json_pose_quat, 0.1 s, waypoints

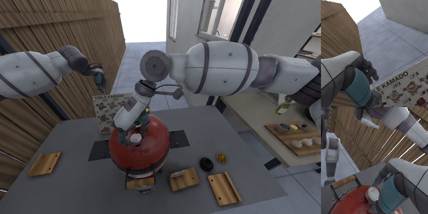R 389 152 388, 1 0 -100, -76 66 0, 22, tips 20 29 153, 26 87 154, 9 56 79. L 721 521 352, 0 0 -100, -93 -37 0, 34, tips 22 -31 153, 34 -85 154, 9 -85 154. Base. Head 12 41. Camera 189 17 729, 74 15 -66, 20 -98 0
{"right": {"position": [0.389, 0.152, 0.388], "rotation": [0.003, -0.415, 0.910, 0.001], "gripper": 0.022, "thumb": [0.020, 0.029, 0.153], "index": [0.026, 0.087, 0.154], "middle": [0.009, 0.056, 0.079]}, "left": {"position": [0.721, 0.521, 0.352], "rotation": [0.000, 0.829, -0.560, -0.001], "gripper": 0.034, "thumb": [0.022, -0.031, 0.153], "index": [0.034, -0.085, 0.154], "middle": [0.009, -0.085, 0.154]}, "base": [0.000, 0.000, 0.000], "head": [0.201, 0.721]}

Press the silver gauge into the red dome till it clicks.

{"right": {"position": [0.388, 0.152, 0.387], "gripper": 0.035, "thumb": [0.021, 0.019, 0.153], "index": [0.023, 0.097, 0.154], "middle": [0.009, 0.056, 0.086]}, "left": {"rotation": [0.000, 0.824, -0.566, -0.003], "gripper": 0.033, "index": [0.033, -0.085, 0.154]}, "head": [0.199, 0.721]}
